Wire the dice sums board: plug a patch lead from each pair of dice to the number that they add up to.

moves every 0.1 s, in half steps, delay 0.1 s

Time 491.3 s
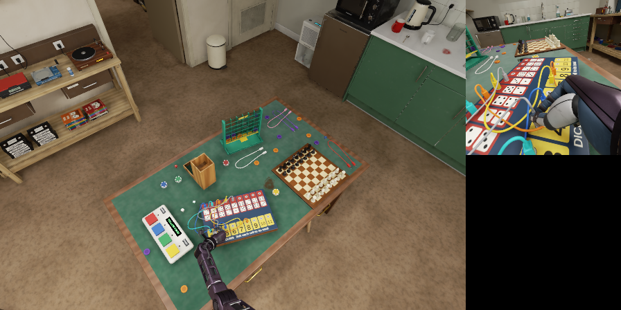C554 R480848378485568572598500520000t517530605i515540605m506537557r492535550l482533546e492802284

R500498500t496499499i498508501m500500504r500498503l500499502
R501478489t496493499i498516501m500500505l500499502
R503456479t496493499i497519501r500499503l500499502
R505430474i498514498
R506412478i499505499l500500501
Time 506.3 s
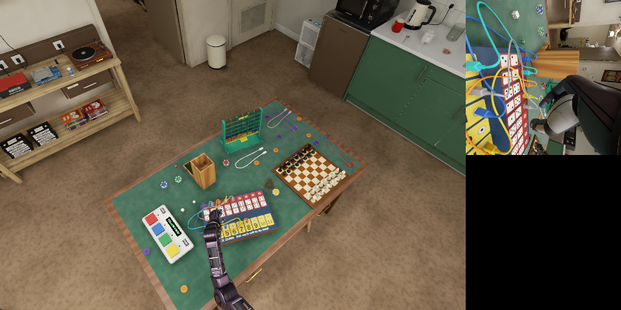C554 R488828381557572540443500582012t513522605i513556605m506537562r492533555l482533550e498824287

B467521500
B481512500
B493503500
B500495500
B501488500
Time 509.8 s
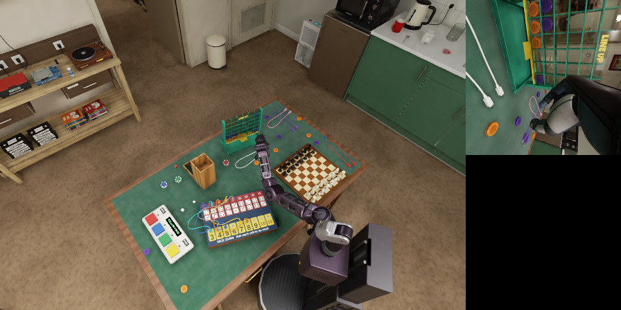C554 R548829513557572539444500583012t513522605i513556605m506537562r492533555l482533550e556824420

B500491500
hold
hold
hold
hold
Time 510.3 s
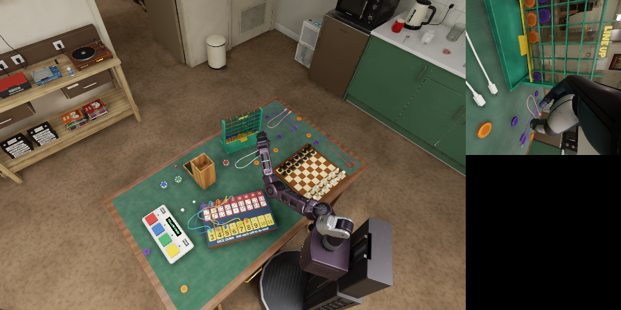C554 R550829517557572539444500583012t513522605i513556605m506537562r492533555l482533550e558824425

R502502499
R503524497
R505550497
R508576498
R510588497
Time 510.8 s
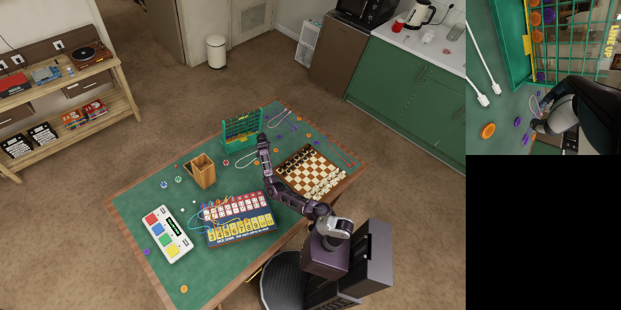C554 R550833517557572539444500583012t513522605i513556605m506537562r492533555l482533550e559826424

R510582497
R507564496
R505536497
hold
hold
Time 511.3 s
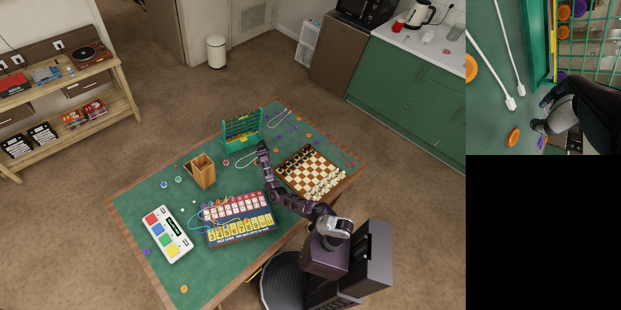C554 R552850517557572539444500583012t513522605i513556605m506537562r492533555l482533550e563835421

hold
hold
R495522503
R491546506
R491562506
R497556503
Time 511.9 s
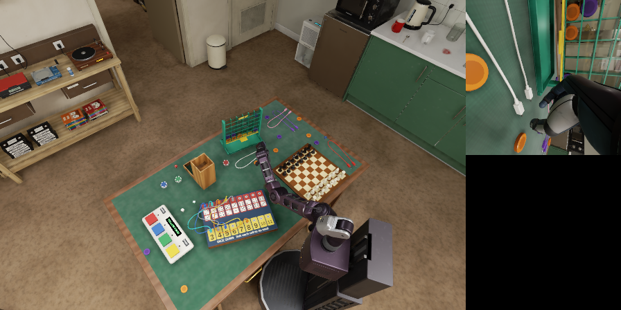C554 R551856518557572539444500583012t513522605i513556605m506537562r492533555l482533550e564835422

R499546498
R501534498
R499518498
R499508498
hold
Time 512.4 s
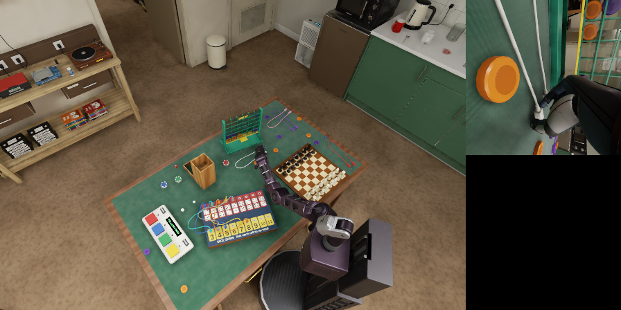C554 R551865519557572539444500583012t512522605i513556605m506537562r492533555l482533550e566837422

Rt501505500i500495500
hold
Rt501506500
Rt501506500i501494500
Rt501505500i501494500
Rt501505500i501493500
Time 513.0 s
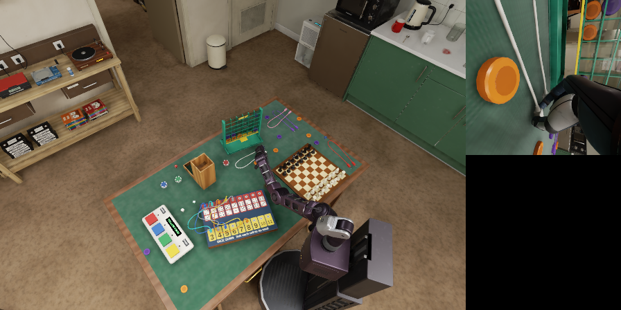C554 R550865519557572539444499583005t512527605i513553606m506537562r492533555l482533550e566837422

Rt500506500i501491499
Rt500504499i501492498l500500499
Rt501510496i502488495m500500499r500501498l500500498
Rt502515494i503483493m500500497r500500497l501500498
Rt502515494i503483493l501500498
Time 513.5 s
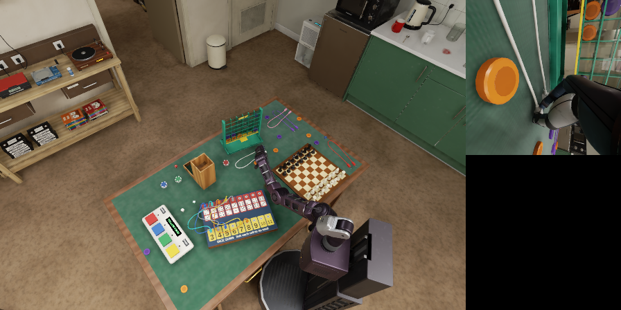C554 R550865519557572540444499583001t512530605i513551607m506537562r492534555l482533550e566837422

Ri503482493m500500497r500500498l501501498
Rm500500497r500500498l501500498
Rr500500498l500500498
Rm500500497r500500498l500500498
hold
R503488497m500500498r500500498l500500498
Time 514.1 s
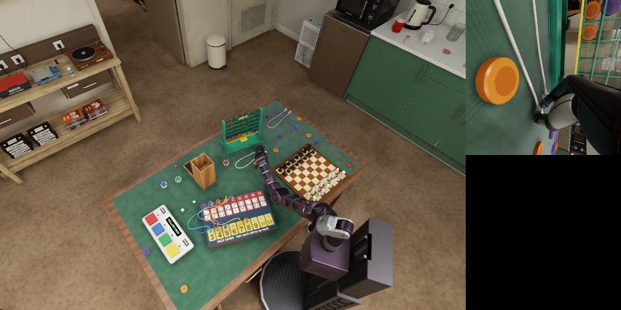C554 R550865519557572540444499583000t512531604i513550606m506537556r492534550l482533546e566837422

R503462497m500500498r500501498l500501498
R502434499500504506500t502513496i503485495
R500418500498508517500t501508498i502490497m500501498r500501499
R502416501499512527500t501507498i502491497m500501500r500501499l500501500
R505422505497514534500i501491497r499501500
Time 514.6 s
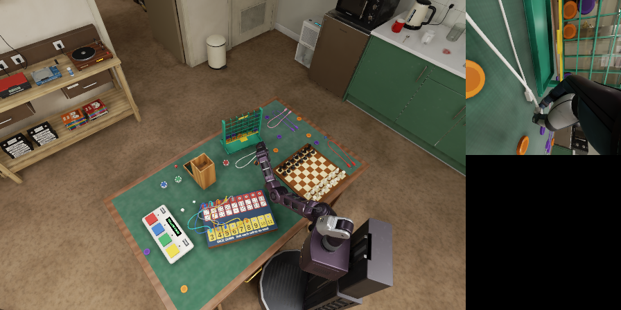C554 R550853519553576537446497584001t512530605i514550606m506538553r492535548l482534543e564834422

R505428505498514538500t501509497m500500502e478460512
R505432505498516540500l500500501
R505432503498516540500
R505434503498516540500
R505432505496516540500
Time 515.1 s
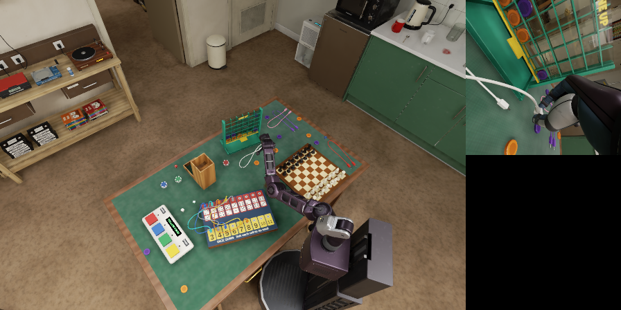C554 R551837520531590530460484590001t512530605i514550606m506538555r491535548l482535544e559826425

R507434504496516540500
R507432504498516538500
R505434503498516538500
R505434503498516540500
R505436503498516540500
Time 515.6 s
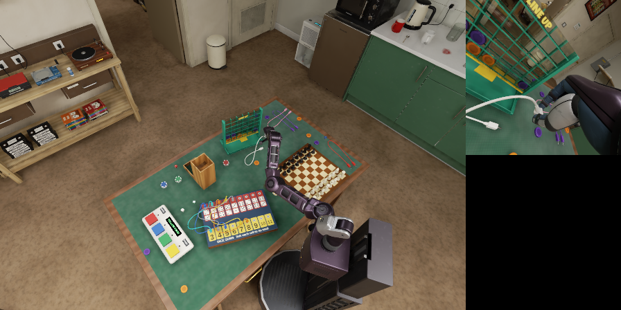C554 R551822521504597525480476595001t512530605i514549606m506538555r491535548l482535544e556815428

R507434504498516540500e490446509
R507434502498514540500t502509498i500492498r500500501e485436504
R507436502498514540500e486434504
R504436501498516540500
R505436503498516538500
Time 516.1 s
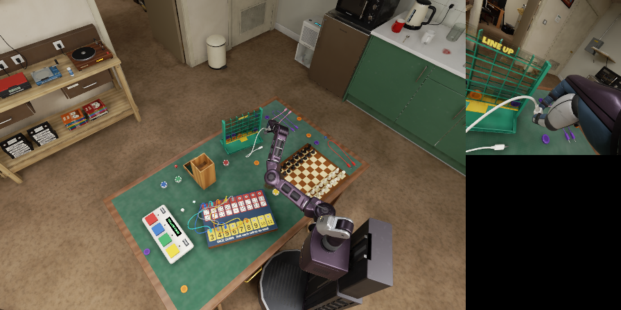C554 R551806523472593525502475597001t513530605i513550606m506538555r491535549l482535544e553799430

R505436503498516538500
R507438502498516540500
R506438500496516540500
R504438501496516540500
R504438501498514540500
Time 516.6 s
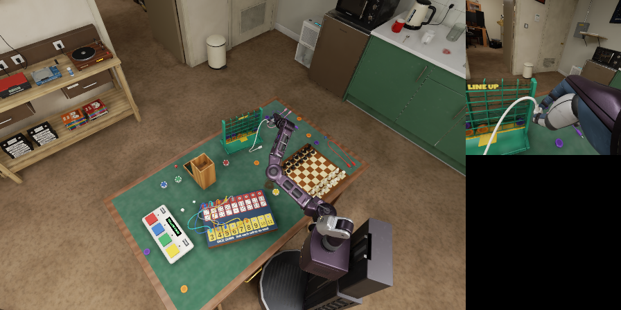C554 R551792524450582528521480596001t513530605i513550606m506538555r491535549l482535544e553791430

R505438503498516540500
R504438501498516540500
R504438501498516540500
R502438501498516540500
R502436501499514535500
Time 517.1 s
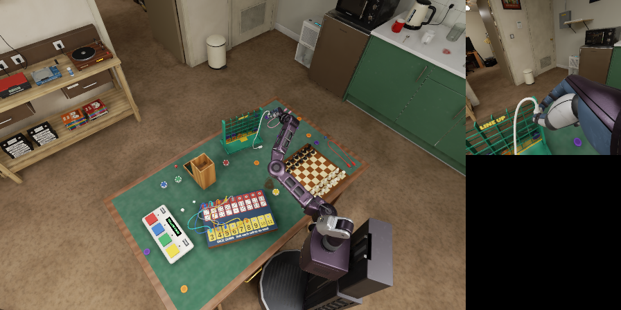C554 R552777525430562534538492592001t513530605i513550606m506538555r491535549l482535544e554781430

R502432499499510527500
R501432498501506518500
R503440497
R501448498
R501452498
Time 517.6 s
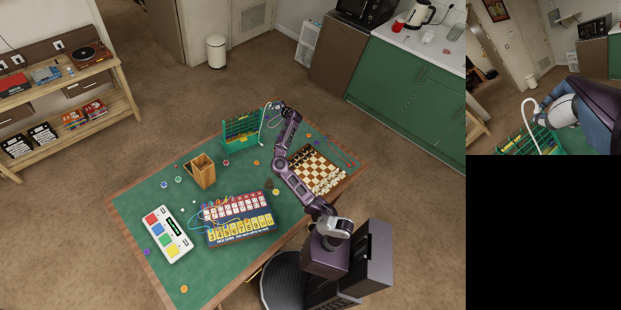C554 R552761526422550538544500590001t513530605i513550606m506538555r491535549l482535544e557770430

R501452498500500500500
R501452496
R501446496
R501436496
R501418496
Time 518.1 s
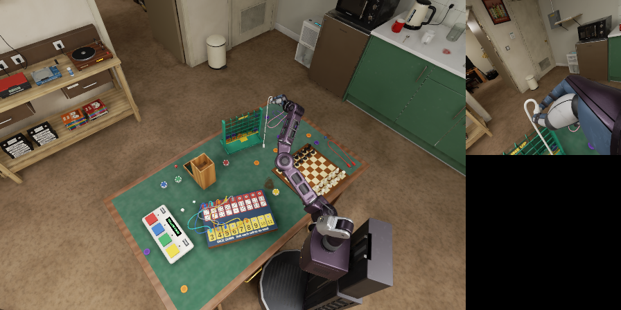C554 R551750526422550538544500590001t513530605i513550606m506538555r491535549l482535544e561765431

R501398496500498500500t501508497
R499396488500490500500t501509497i502489497r500500499
R496412476502480499500t501511496i502488496m500500499l501500499
R495440472502478499500t501512496i502486495r500501498
R495470481t502514495i502485494m500500498l500500499
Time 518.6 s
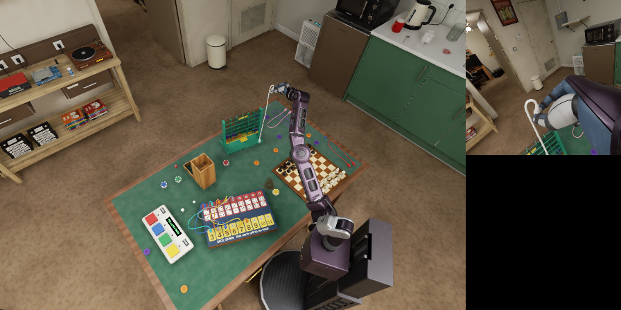C554 R551729523420551532537499593001t513530605i513550606m506538554r491535549l482535544e577750433

R497490490500494500500t503516494i503485494
Rt502512496i502489496
Rt501508498i501492498
R501498498m499500501r500500501
Ri501491497l501500501
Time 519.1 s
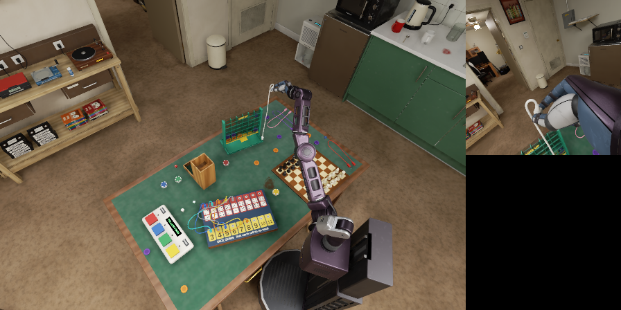C554 R550727522419551528533499595001t513530605i513550606m506538553r491536547l481535543e582747433

Rm500499502r500499501
R500498492500496500500
R494498479502482499500
R488498464501470498500
R484498455501462498500
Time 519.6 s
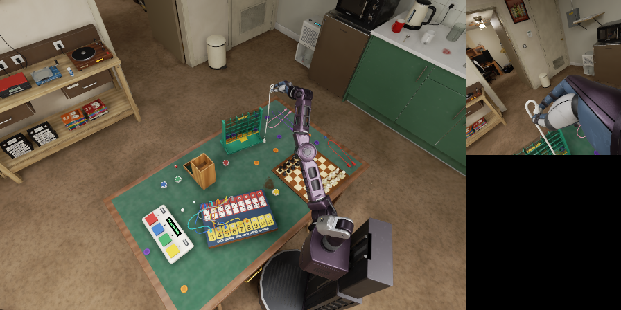C554 R549727520417551523526499597001t513530605i513550606m506537555r491535549l482535544e583747433

R483498451499460496500
R481498445499458496500t501509497i501492498e512488493
R481498439501460498500t502511496i502491497e503472479
R476496426501460498500t502512496i502489497m500501499r500501499l500500499e495454458
R469498415501458496500t502512496i502487496e500444446
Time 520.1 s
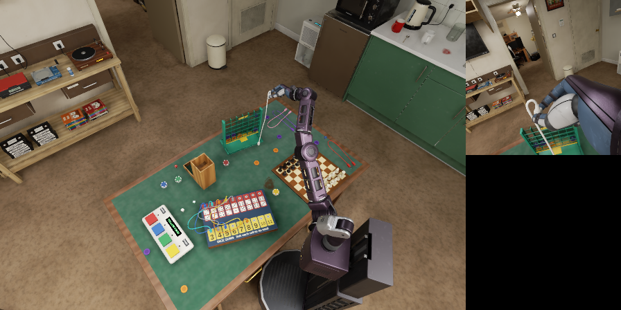C554 R545727507415553496494498600001t513530605i513550606m506537555r491535549l482535544e583744430

R465498408500458494500t502513495i502485494m500501498e508444446
R465500408499458496500t502515495i503484494r500500499e516452452
R465500408499458496500t502516494i503484494e524460458
R464500410499458496500e528466466
R463498408501458496500e530470471
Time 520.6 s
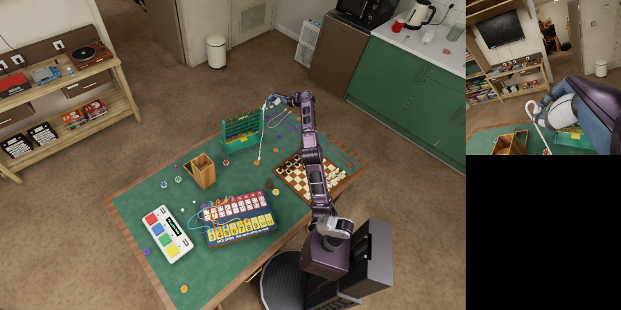C554 R536727483424555465457499590001t513530605i515549606m506538553r491536547l482535543e585729415

R465498410501462496500e529476476
R469498415501466496500e520480474
R473498424501474496500e511482472
R477498438e503482466
R479498446500494500500e499482459
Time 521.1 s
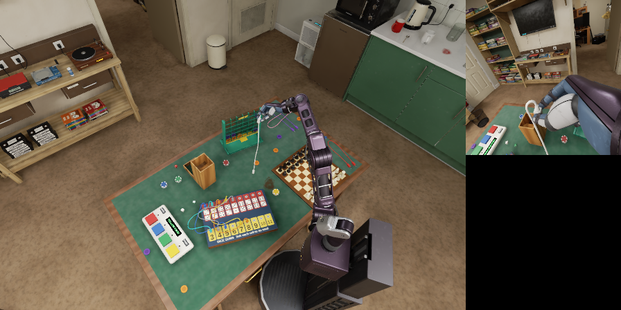C554 R530727465436557449437500578001t513531605i514550606m506538553r491536547l482535543e589724410

R483498451t503513495i501486495
R483500453t503509497i500490497
R486500456t503508498i500492498m500500501
R488498462r500500501l500500501
R490498472i501491497m500499502
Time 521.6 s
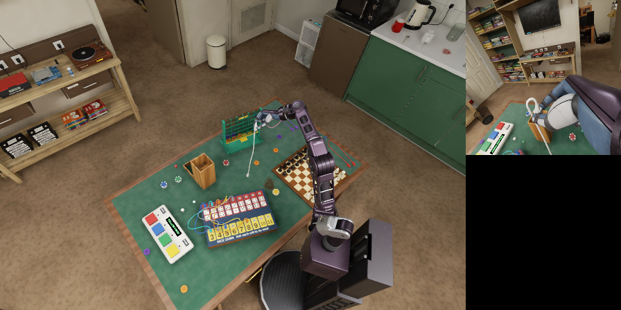C554 R526727454436557448436499577001t514530605i513550606m506538553r491536547l482535543e588720399

R495500481t500508498
R497500490
hold
hold
hold
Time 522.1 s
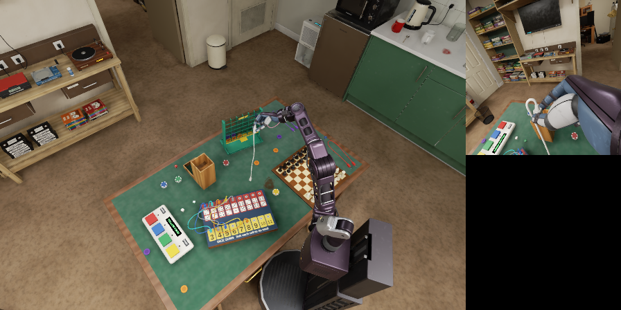C554 R525727452437557448436500577001t514530605i513550606m506537555r491536548l481535544e588719395

hold
hold
hold
hold
B498501496
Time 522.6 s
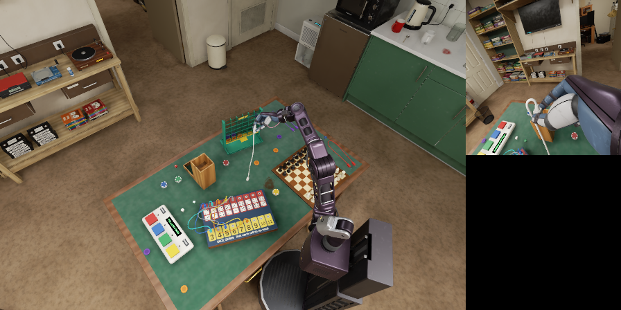C554 R525727452437557448436500577001t514530605i513550606m506537555r491536548l481535544e588719395

B494504485
B487508470
Rt499509497 B480512456
B475515444
B471519433
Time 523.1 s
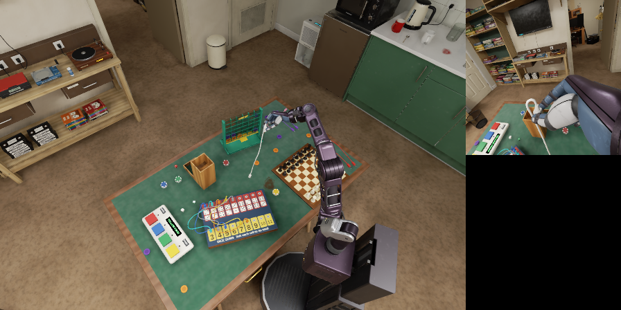C554 R540727454432557454444500583001t513530605i513550606m506537555r491536548l481535544e596719392

B469521427
B467522424
B468522423
B469521426
B471519433
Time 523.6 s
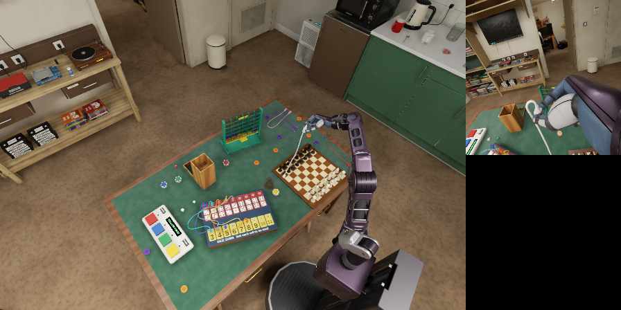C554 R587727452422557474468500595001t512530605i513550606m506537555r491536548l481535544e623719378

B475515443
B480512453
B487508468
Rt502509497 B493505484
Rt501508498i501490497
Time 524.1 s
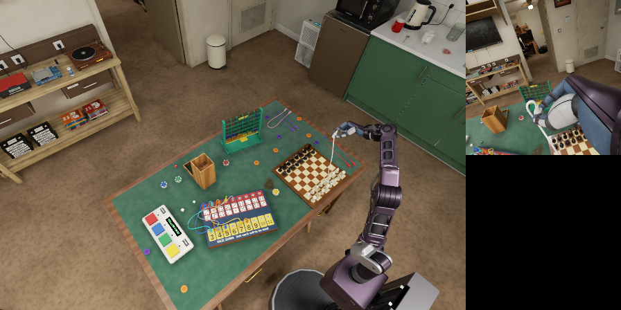C554 R616727443419557487484499599001t512530605i513550606m506537555r491536548l481535544e641719364

hold
hold
R499498496
hold
hold
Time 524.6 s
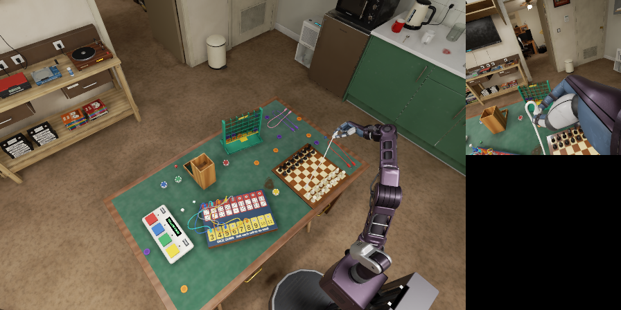C554 R615727444419557487484500599001t512529605i513549606m506537555r491536548l481535544e641719363

hold
hold
hold
hold
hold
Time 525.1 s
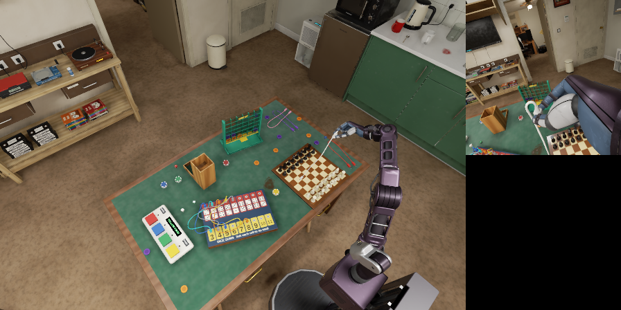C554 R615727444419557487484500599001t512529605i513549606m506537555r491536548l481535544e641719363

hold
hold
hold
hold
hold
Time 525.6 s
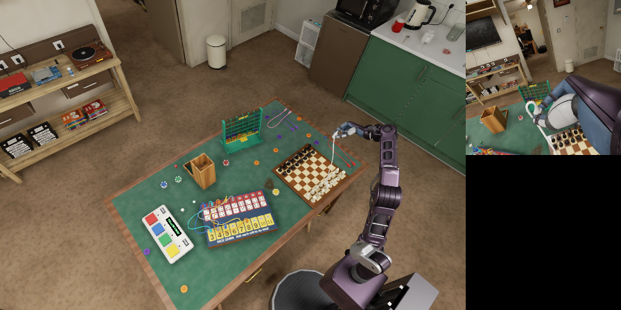C554 R615727444419557487484500599001t512529605i513549606m506537555r491536548l481535544e641719363

hold
hold
hold
hold
hold
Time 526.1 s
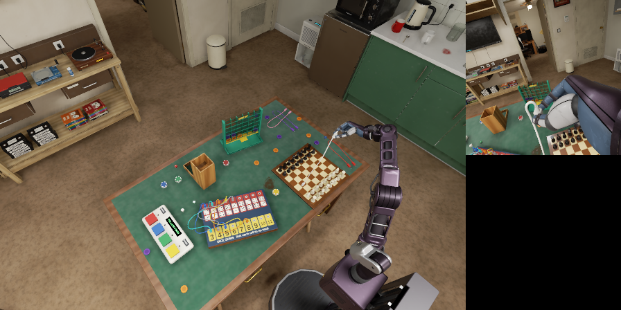C554 R615727444419557487484500599001t512529605i513549606m506537555r491536548l481535544e641719363

hold
hold
hold
hold
hold
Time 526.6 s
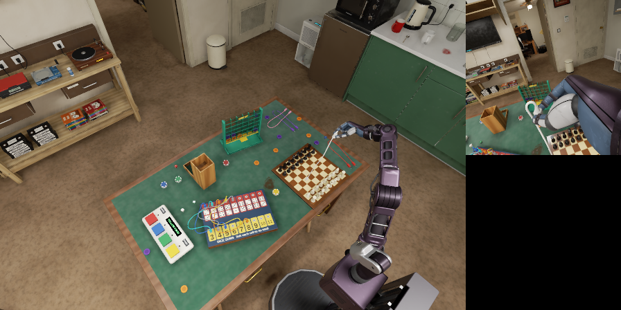C554 R615727444419557487484500599001t512529605i513549606m506537555r491536548l481535544e641719363

hold
hold
hold
hold
hold
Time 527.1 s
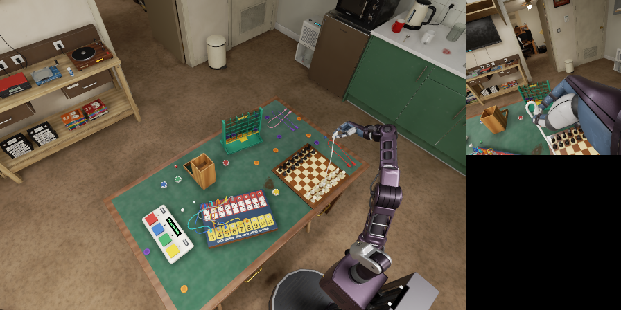C554 R615727444419557487484500599001t512529605i513549606m506537555r491536548l481535544e641719363

hold
hold
hold
hold
hold
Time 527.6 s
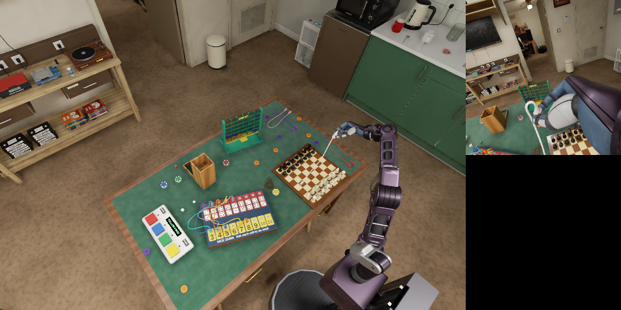C554 R615727444419557487484500599001t512529605i513549606m506537555r491536548l481535544e641719363

hold
hold
hold
hold
hold
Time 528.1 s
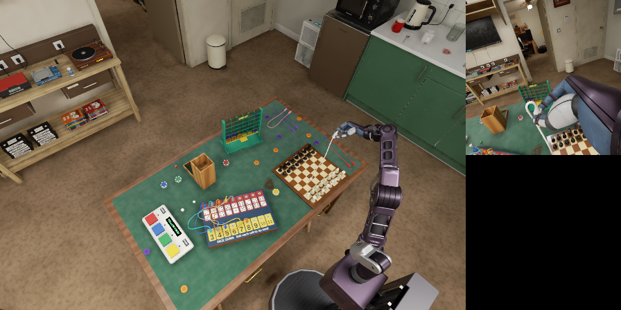C554 R615727444419557487484500599001t512529605i513549606m506537555r491536548l481535544e641719363

hold
hold
hold
hold
hold
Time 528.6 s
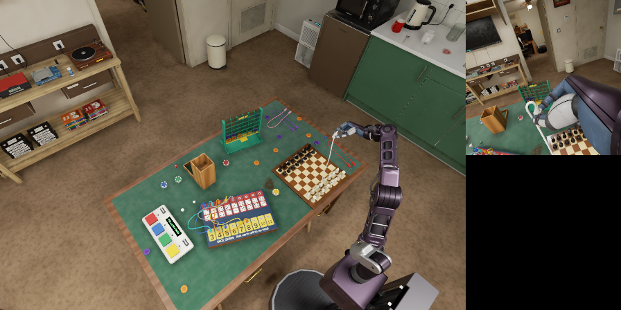C554 R615727444419557487484500599001t512529605i513549606m506537555r491536548l481535544e641719363

hold
hold
R487500491500494500500
R476502481500486500500
R464502474500478500500e508500500
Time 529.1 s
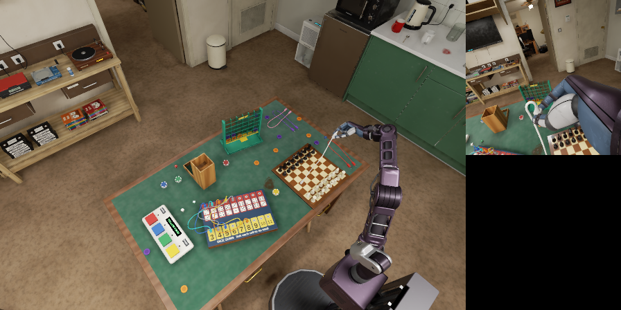C554 R614727443419557485482500598001t512529605i513549606m506537555r491536548l481535544e641719363

R459502470500474500500e516500500
R456502466500472500500e513500503
R453502465500472500500e503502503
R446504463500472500500e501500502
R444504461500474500500e502500499
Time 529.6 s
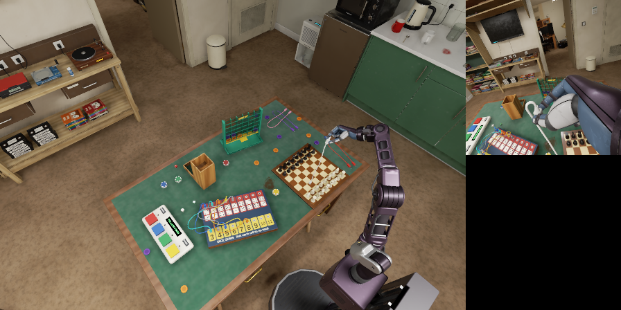C554 R603728435425557467459500591001t512529605i513549606m506537555r491536548l481535544e642719363

R461502471500482500500
Rt502511497i502489497
Rt501509497i501490497
hold
Ri502490497
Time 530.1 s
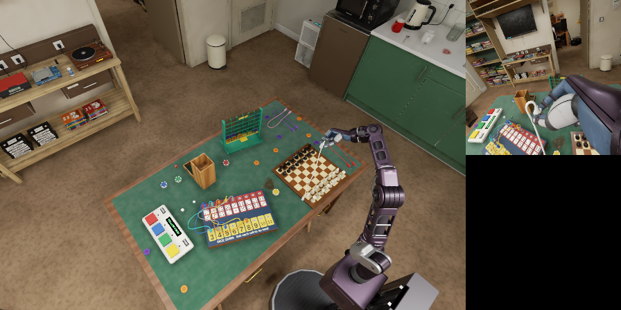C554 R599728431428557461452500588001t512529605i513549606m506537555r491536548l481535544e642719363

hold
hold
R497500497
hold
hold
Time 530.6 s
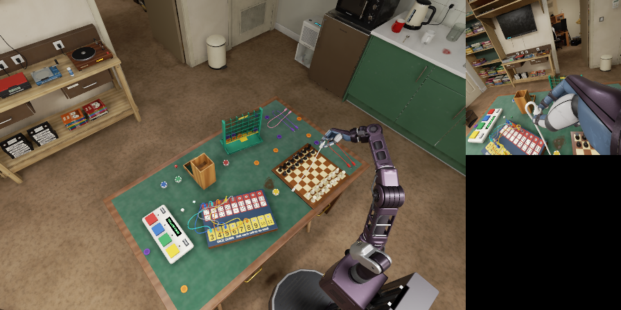C554 R598729431428557461452500588001t512529605i514549606m506537555r491536548l481535544e642719363

hold
hold
hold
hold
hold
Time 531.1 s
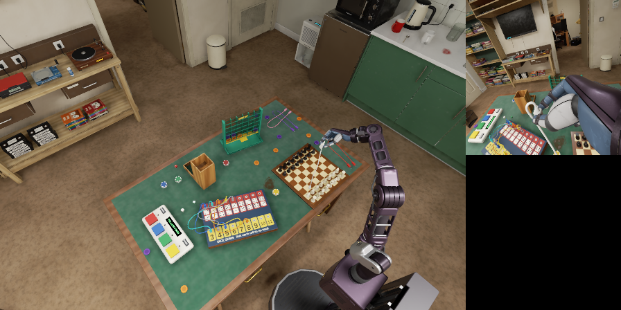C554 R598729431428557461452500588001t512529605i514549606m506537555r491536548l481535544e642719363

hold
hold
Rt503509498
hold
hold
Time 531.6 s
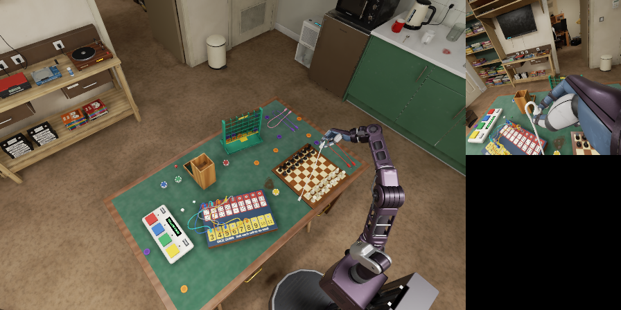C554 R598729431428557461452500588001t512529605i514549606m506537555r491536548l481535544e642719363

hold
hold
hold
R494492508504502501500
R481472530514510505500
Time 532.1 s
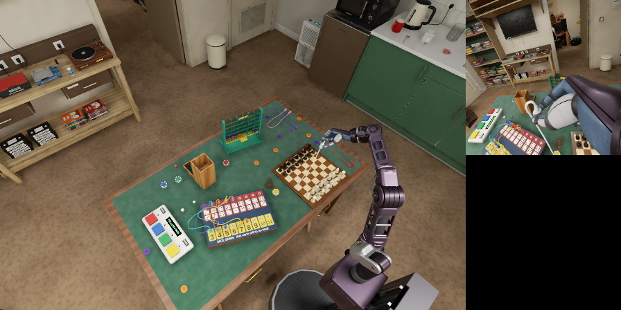C554 R598729431428557461452500588001t513529605i514549606m506537555r491536548l481535544e642719363

R462444558527520509500
R440418578538528517500t501510497
R424400578546530523500t501512496i501489496
R418396564544526525500t501514495i502486495m500501499r500500499
R424408541540518525500t501515495i502485494l501500499
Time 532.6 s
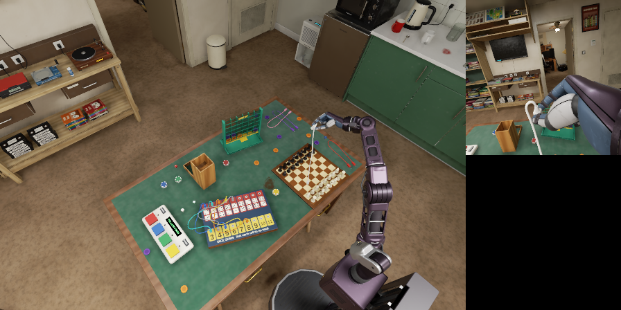C554 R587712447417555489470472591001t512529605i513549606m506537555r491536548l481535544e636722369

R442434522528512519500t502517494i503483493m500501498e464520522
R469464508516506512500i503482493e477510508
hold
Ri501484494
R499498496t504512497i498489496r500501499
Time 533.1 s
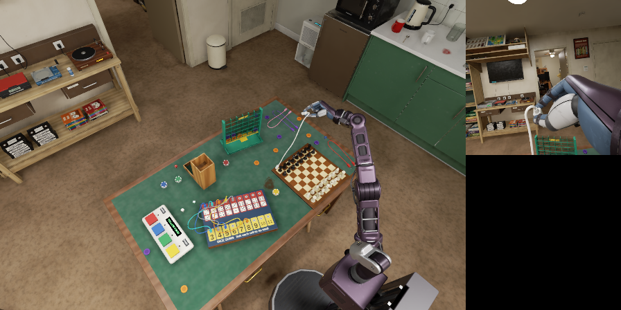C554 R577701452412547503479455587000t510530605i517548606m506538553r492536548l482535543e629726374

Rt505509498i497491497
Rt506509498m500499501r500500501l500500501
Ri500491497m500499502
hold
R498498494
